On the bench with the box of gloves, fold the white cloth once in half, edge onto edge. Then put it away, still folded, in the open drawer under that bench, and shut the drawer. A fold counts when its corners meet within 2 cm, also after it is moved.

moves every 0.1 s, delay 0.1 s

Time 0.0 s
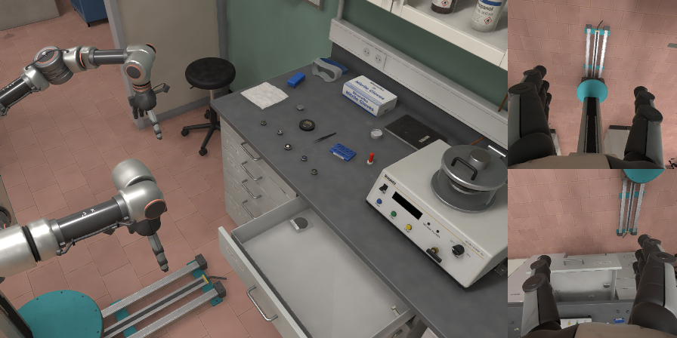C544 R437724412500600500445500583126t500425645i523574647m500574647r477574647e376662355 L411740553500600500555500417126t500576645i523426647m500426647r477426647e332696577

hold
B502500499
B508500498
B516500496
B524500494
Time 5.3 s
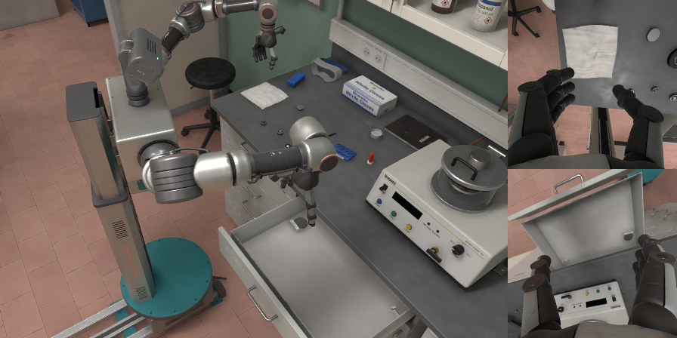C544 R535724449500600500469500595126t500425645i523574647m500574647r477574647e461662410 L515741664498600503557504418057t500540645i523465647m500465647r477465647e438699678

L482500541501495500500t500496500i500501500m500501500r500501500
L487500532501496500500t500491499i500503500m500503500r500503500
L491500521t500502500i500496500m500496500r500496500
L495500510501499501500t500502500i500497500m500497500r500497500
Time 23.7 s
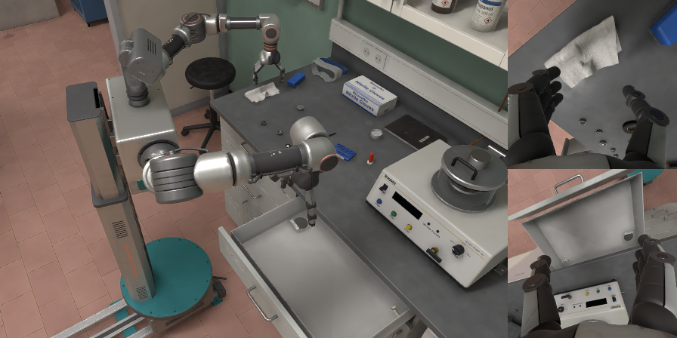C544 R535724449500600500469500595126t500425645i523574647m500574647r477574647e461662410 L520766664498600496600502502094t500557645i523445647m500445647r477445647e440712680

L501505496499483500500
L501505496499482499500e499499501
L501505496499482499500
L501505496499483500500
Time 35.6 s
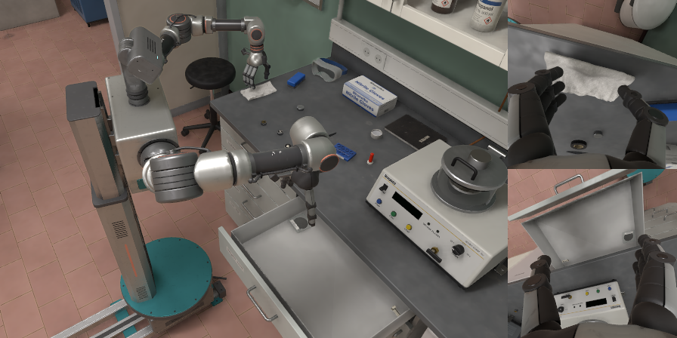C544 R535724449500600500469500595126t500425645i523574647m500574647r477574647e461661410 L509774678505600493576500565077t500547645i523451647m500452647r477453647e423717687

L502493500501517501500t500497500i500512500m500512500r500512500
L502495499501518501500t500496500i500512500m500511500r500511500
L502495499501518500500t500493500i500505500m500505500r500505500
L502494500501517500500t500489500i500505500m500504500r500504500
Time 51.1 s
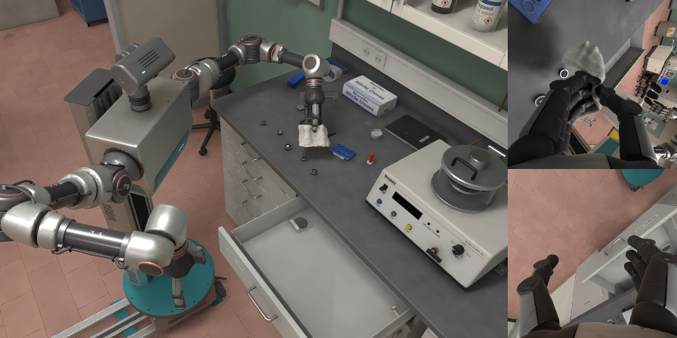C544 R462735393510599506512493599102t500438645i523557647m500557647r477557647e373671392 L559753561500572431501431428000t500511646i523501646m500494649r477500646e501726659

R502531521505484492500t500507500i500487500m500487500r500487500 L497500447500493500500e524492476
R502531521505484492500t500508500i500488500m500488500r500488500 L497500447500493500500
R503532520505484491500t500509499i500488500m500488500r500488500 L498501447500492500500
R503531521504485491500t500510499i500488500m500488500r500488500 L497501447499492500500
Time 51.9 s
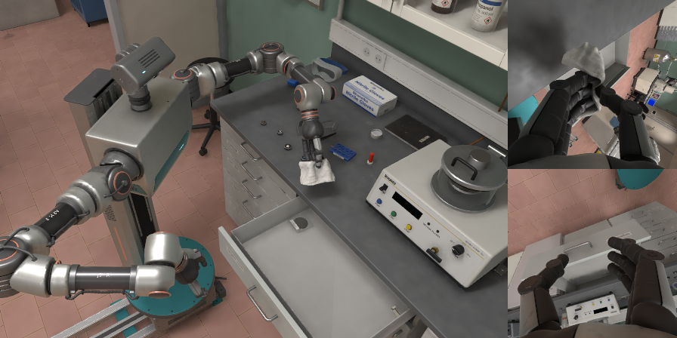C544 R464763412527592529462483591057t500455645i523530647m500530647r477530647e367701380 L557753514516571432516430430000t500511646i523501646m500494649r477500646e522720632

R503531520505485491500t500512500i500488500m500488500r500488500 L498500447500492499500e517484452
R503531521504485491500t500512500i500495500m500495500r500495500 L497500447500493499500e514485450
R503531521504484491500t500512500i500495500m500495500r500495500 L497500447499493500500e511486448
R503532520505484491500t500512500i500496500m500496500r500496500 L498500447499492500500
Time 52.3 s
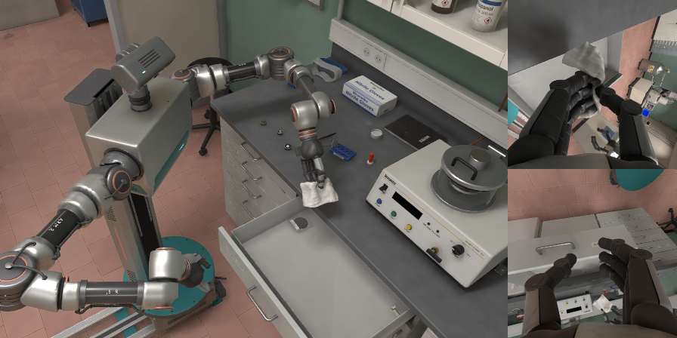C544 R466776422530586541439484578031t500468645i523517647m500517647r477517647e369711377 L555753490523571434523430432000t500511646i523501646m500494649r477500646e530714611

R503532520505485492500t500512500 L498500446500492500500
R503531521504485492500t500504500i500499500m500499500r500499500 L498502446500493499500
R503531521504484491500t500508497i500494498m500494498r500494498 L498504447500493499500
R503531521505484491500t500502500i500499500m500499500r500499500 L499510450500493500500
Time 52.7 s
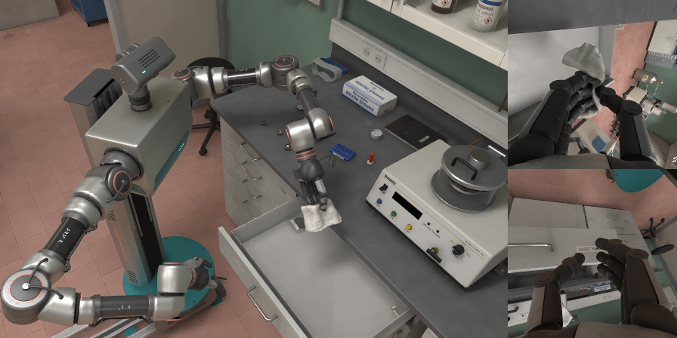C544 R467790431529579554421488560016t500480645i523514647m500514647r477514647e374724375 L554754466530571436531430436000t500511646i523501646m500494649r477500646e532710586

R503532521505485492500t500503500i500499500m500499500r500499500 L500518453499493500500
R506533521504486492500t500511496i500495498m500495498r500495498 L501527458499494499500
R509534522503487492500t500501500i500502500m500502500r500502500 L502535465499496499500
R513532520502491495500t500502500i500500499m500500499r500500499 L503542474499497499500e492519470
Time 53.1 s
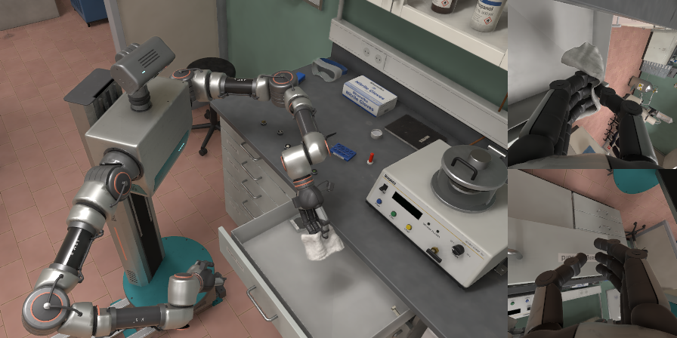C544 R469804441524571566408496539009t500484644i523511646m500511646r477511646e380741375 L554761445536571439536429439000t500511646i523501646m500494649r477500646e529712564

R516529517501495497500t500498502i500504501m500504501r500504501 L504546482
R515523512i500502501m500502501r500502501 L505548488500499500500
R512516508 L505549492500499500500
R507508505 L505549495
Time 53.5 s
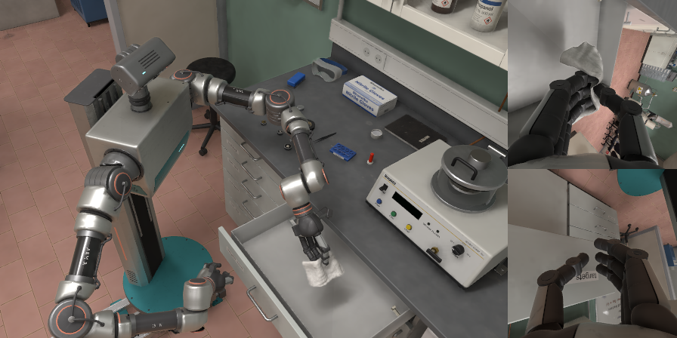C544 R475817448522568570404500529009t500486644i523512646m500512646r477512646e387759379 L555780436538570440538429441000t500511646i523501646m500494649r477500646e525723552

L504549496
L501547500
L497543506
L491533514501500500500
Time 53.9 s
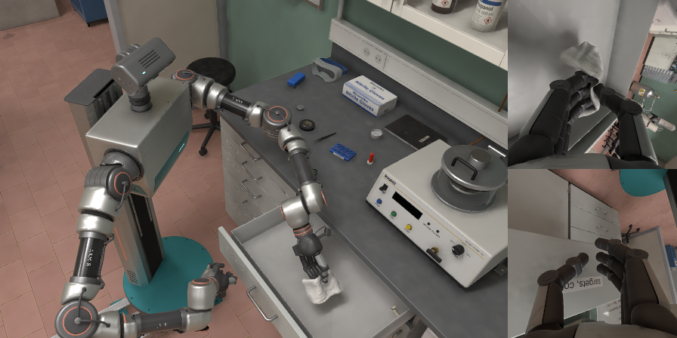C544 R477819449522568570405500530010t500485645i523513646m500513646r477513646e389761380 L556802434538570440538429441000t500511646i523501646m500494649r477500646e523736548

L486523522502500501500
L484515526
L483512527502500501500e509495521
L483510526502500502500e508494520
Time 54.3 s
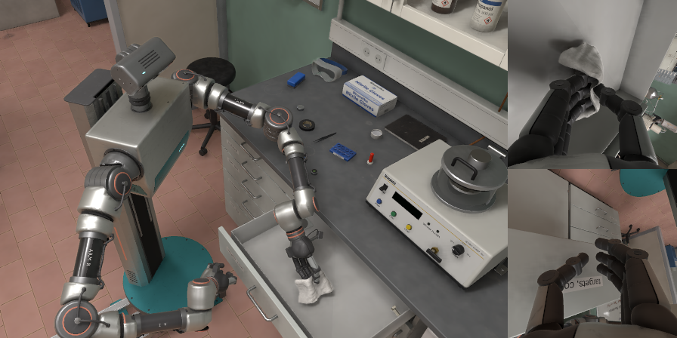C544 R477819449522568570405500530010t500485645i523513646m500513646r477513646e389761380 L551813443538571441538430440000t500511646i523501646m500494649r477500646e525739554

L483510526503500502500
L483510526503500502500
L483511526503500502500
L483511525504500502500
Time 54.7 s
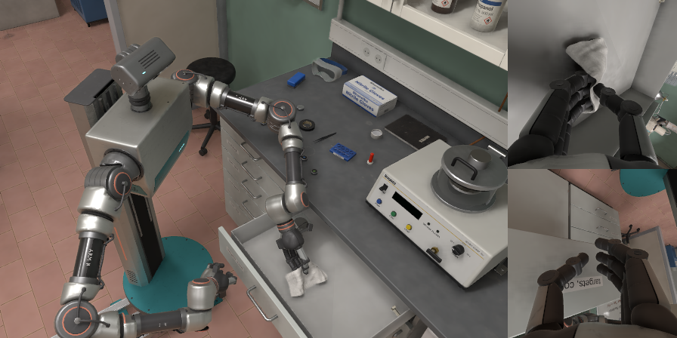C544 R477819449522568570405500530010t500485645i523513646m500513646r477513646e389761379 L544817454536574443540433438000t500511646i523501646m500494649r477500646e528738562

L484510523504500503500
L487509520503500503500
L489508516503500502500
L494505510
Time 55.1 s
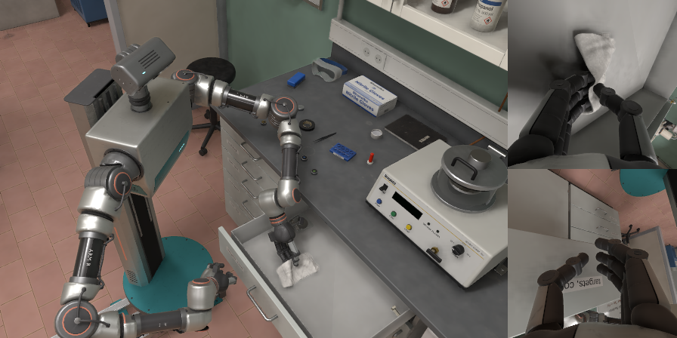C544 R477819449522568570405500530010t500485645i523513646m500513646r477513646e389761379 L537822465534578447542437435000t500511646i523501646m500494649r477500646e530739569

hold
hold
hold
L501499500505500503500t500497498i500498500m500505497r500497500
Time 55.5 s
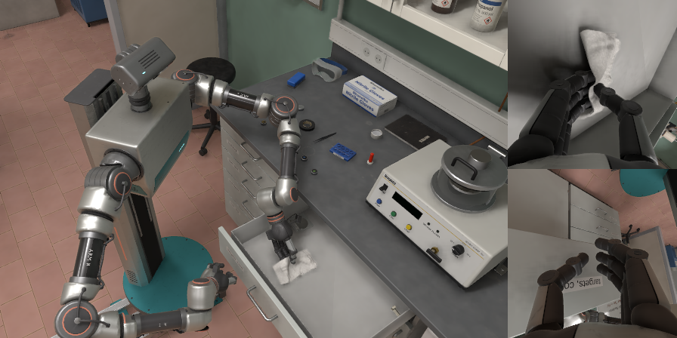C544 R477819449522568570405500530010t500485645i523513646m500513646r477513646e389761379 L535823467533579448543439434000t500511646i523501646m500494649r477500646e530739570

L501498500511500507500t500507500i500486502m500493499r500486502e498487483
L500498499514500509500t500517499i500479501m500485498r500479501
L500499499515500510500t500521499i500476500m500479498r500477500
L500500499516500511500i500482499m500481499r500481499
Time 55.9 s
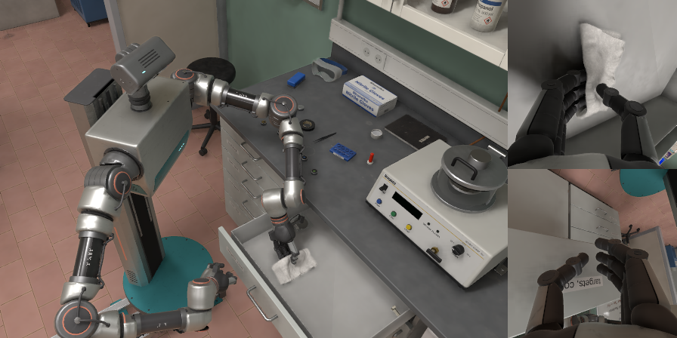C544 R477819449522568570405500530010t500485645i523513646m500513646r477513646e389761380 L535823467525589462548455425015t500519645i523487647m500486647r477487647e529735565

R500500500 L500500500516500511500t500510500i500486500m500487500r500487500
L500501500515500510500
L500501500515500510500
L500502500516500510500i500498500
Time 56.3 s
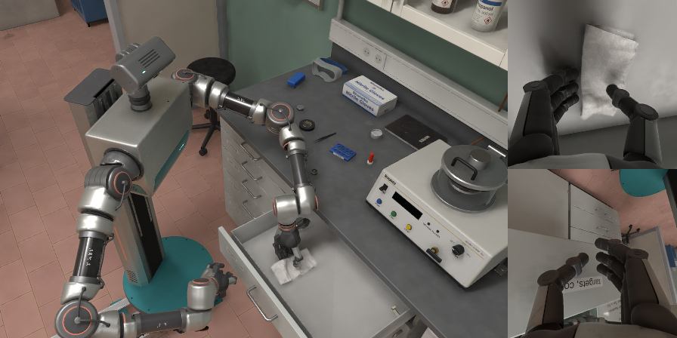C544 R477819449522568570405500530010t500485645i523513646m500513646r477513646e389761380 L535823468510598485553482417043t500531645i523471647m500471647r477471647e526737556

L499500501515500510500
L498490503509500506500
L497478504504500502500
L501467502502500501500
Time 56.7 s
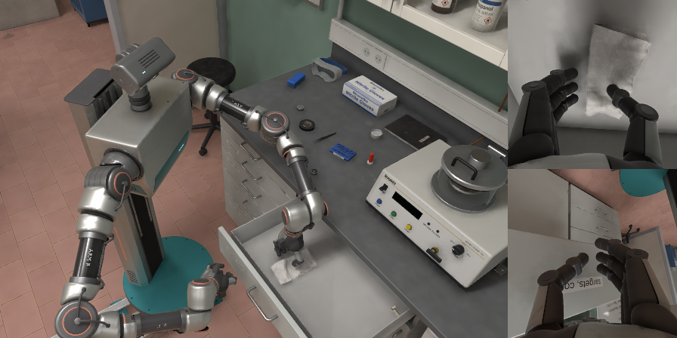C544 R477819449522568570405500530010t500485645i523513646m500513646r477513646e389761380 L534820469498600502554503416044t500532645i523470647m500470647r477471647e521739546

L505461498
L509458495
L509459494501500500500
L507467496
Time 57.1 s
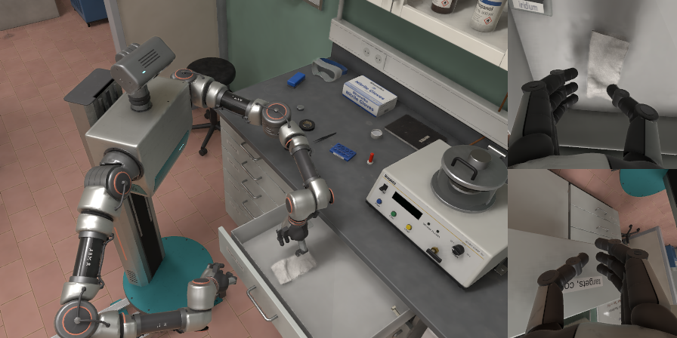C544 R477819449522568570405500530010t500485645i523513646m500513646r477513646e389761380 L537803468498600503554504416044t500532645i523470647m500470647r477471647e522730546

L505477497501500501500
L503488498
hold
hold
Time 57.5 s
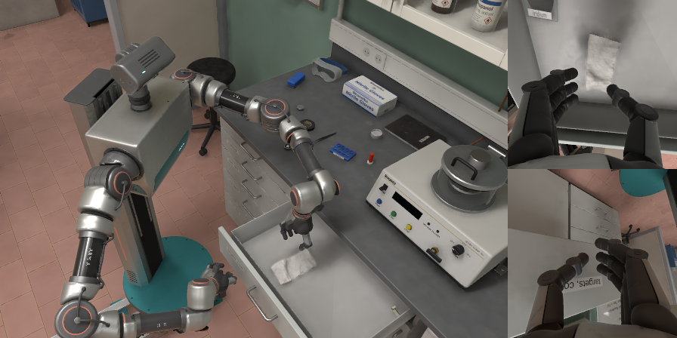C544 R477819449522568570405500530010t500485645i523513646m500513646r477513646e389761380 L538795467497600504554506416044t500532645i523470647m500470647r477471647e522725544

hold
R504500503 L496495507
R509500506 L490489514
R511499507 L484482524499500499500
R511499508 L479477531
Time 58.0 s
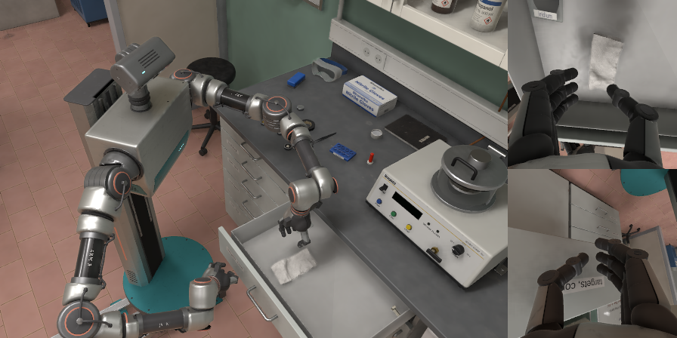C544 R479819450522568570405500530010t500485645i523513646m500513646r477513646e391762380 L536792470497600504554505416044t500532645i523470647m500470647r477471647e524723548

R511500508 L476472536
R513500508 L474471537500500500500
R519500512 L474471537
R528500519t500498501 L474471538500499501500e504477538
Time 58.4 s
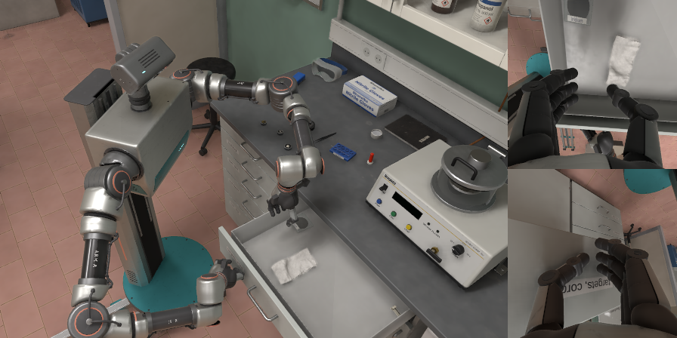C544 R484819454522568570405500530008t500487644i523513646m500513646r477513646e396766382 L526781484499600503554503416044t500532645i523470647m500470647r477471647e529713565

R535500524 L474470539499499501500
R539499527t500495502 L474470539
R540499527 L474471539500500500500
R540500527t500494502 L474471538
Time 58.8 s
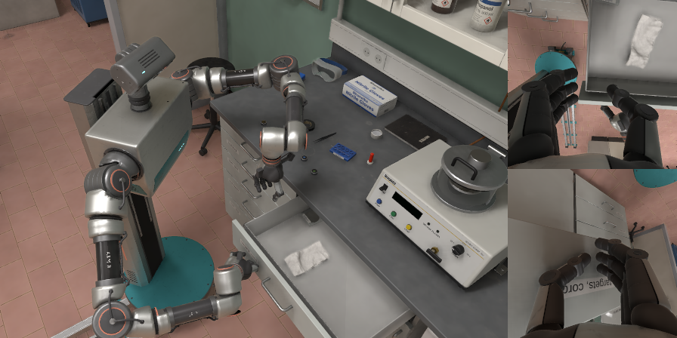C544 R498819462522568570405500530007t500489644i523513646m500513646r477513646e410774387 L515768501500600501554501416044t500532645i523470647m500470647r477471647e530704582

R540500527500500500500t500494503 L474470537
R541500527t500493503 L474471538500500501500
R541500527t500493503 L475472537
R541500527t500492503 L477474534500500500500
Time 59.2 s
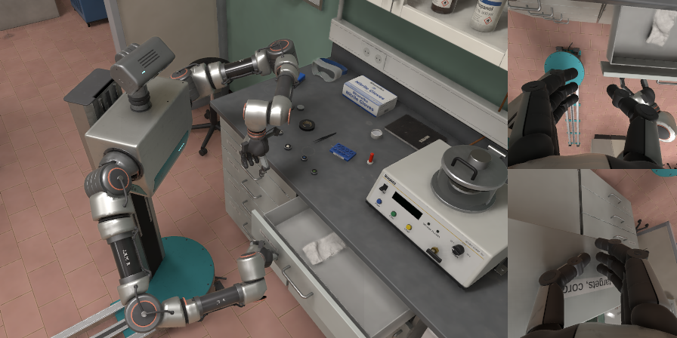C544 R515819473521568570404500529008t500488644i523513646m500513646r477513646e428779396 L504756517501600500554500416044t500532645i523470647m500470647r477471647e528697597

R541500527 L482480526e491486522
R541500526 L488486518
R540500526t500493502 L494493509
R540500526t500493502
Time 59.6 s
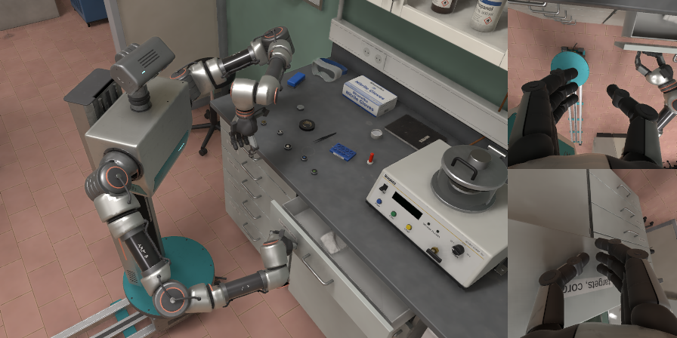C544 R532819485521568570404500529009t500486645i523513646m500513646r477513646e445781408 L496747529501600500554499416044t500532645i523470647m500470647r477471647e525691607

R540500526
R537500524t500493501
R529500520
R520500514
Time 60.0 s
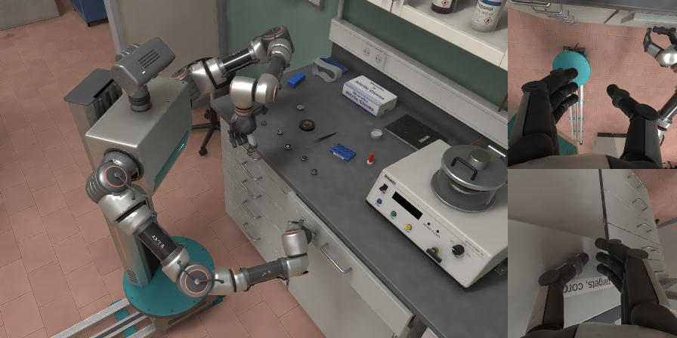C544 R549819495521568570404499529011t500485645i523513646m500513646r477513646e460779422 L495746530501600500554500416044t500532645i523470647m500470647r477471647e525691607

R511500507
Rt500496501
Rt500497501
Rt500498501
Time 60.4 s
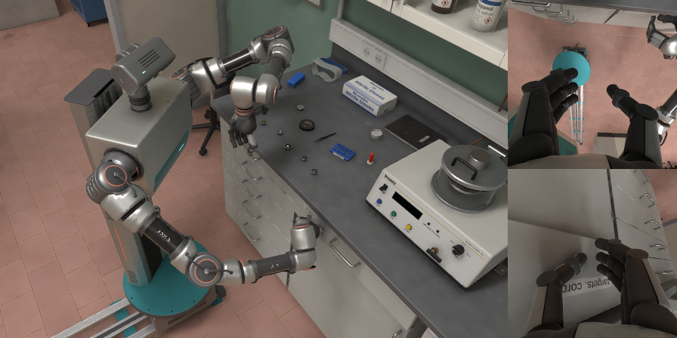C544 R554819499521568570404500530013t500482645i523513646m500513646r477513646e465777427 L495746530501600500554500416044t500532645i523470647m500470647r477471647e525691607

Rt500499500
R502500501t500500501
R504500502t500501500
R505500504
